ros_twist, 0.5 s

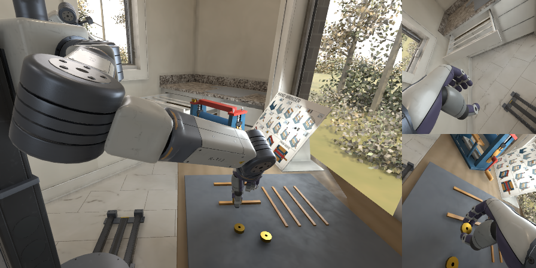R 187 -582 885, 0 0 -100, 96 29 0, 19, tips 15 29 124, 24 63 126, 7 64 125, -10 40 60, -21 39 55. L 471 350 1219, 0 0 -100, -98 -20 0, 42, tips 15 -18 125, 21 -75 125, 4 -76 125, -12 -76 122, -27 -78 109. Base. Camera -301 -707 1258, 83 43 -35, 47 -88 4

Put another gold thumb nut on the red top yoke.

right_twist: {linear: {x: 0.000, y: 0.001, z: 0.020}, angular: {x: 0.00, y: 0.00, z: 0.00}}
right_gripper: {position: 0.004}
right_thumb: {thumb_x: 0.002, thumb_y: 0.006, thumb_z: -0.004}
right_index: {index_x: 0.000, index_y: -0.003, index_z: -0.001}
right_middle: {middle_x: -0.002, middle_y: -0.003, middle_z: 0.000}
right_ring: {ring_x: -0.002, ring_y: 0.003, ring_z: -0.006}
right_little: {little_x: -0.002, little_y: 0.002, little_z: -0.005}
left_twist: {linear: {x: 0.000, y: 0.000, z: 0.000}, angular: {x: 0.00, y: 0.00, z: 0.00}}
left_gripper: {position: 0.042}
left_thumb: {thumb_x: 0.000, thumb_y: 0.000, thumb_z: 0.000}
left_index: {index_x: 0.000, index_y: 0.000, index_z: 0.000}
left_middle: {middle_x: 0.000, middle_y: 0.000, middle_z: 0.000}
left_ring: {ring_x: 0.000, ring_y: 0.000, ring_z: 0.000}
left_little: {little_x: 0.000, little_y: 0.000, little_z: 0.000}
cmd_vel: {linear: {x: 0.000, y: 0.000}, angular: {z: 0.000}}
